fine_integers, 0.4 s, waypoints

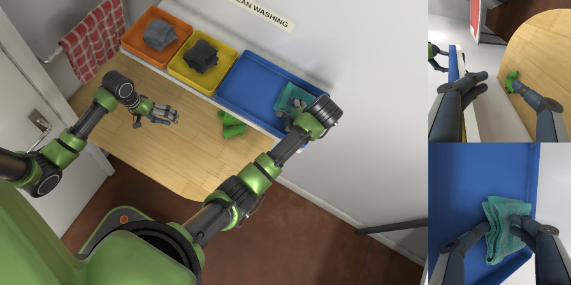R 729 -318 378, 61 34 -71, 71 15 68, 33, tips 0 -26 146, 12 24 147, -12 25 147. L 509 32 285, 30 -81 -50, -17 47 -87, 40, tips 0 29 145, 12 -28 147, -12 -28 146. Base. Camera 127 -244 1284, 36 9 -93, 50 -86 11
72870,-31797,37837,15840,21253,9864,3333,0,-2590,14570,1151,2433,14700,-1152,2474,14672,50879,3155,28511,-4513,25373,-14699,3990,0,2926,14545,1151,-2784,14685,-1151,-2763,14634,0,0,0

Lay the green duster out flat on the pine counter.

72205,-31983,37962,14260,22316,9625,3370,0,-2621,14564,1151,2448,14695,-1152,2489,14666,50898,3167,28508,-4522,25378,-14704,3956,0,2933,14541,1151,-2796,14679,-1151,-2774,14627,-10,3,0
